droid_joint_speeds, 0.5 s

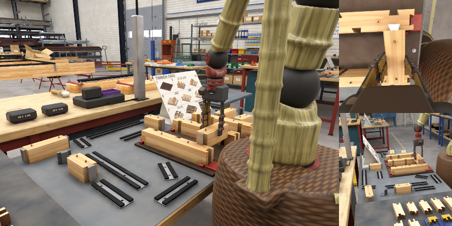R joints 13 -13 43 121 0 29 64, 360 -75 111, 0 0 -100, -97 -23 0, 49. Torso joints 208. Base. Camera -278 592 436, 78 -56 -27, -58 -82 0

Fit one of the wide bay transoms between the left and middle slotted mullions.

[-0.02, 0.12, 0.11, -0.05, -0.04, -0.17, 0.05, 0.72, 0.000, 0.000, 0.000, 0.000]
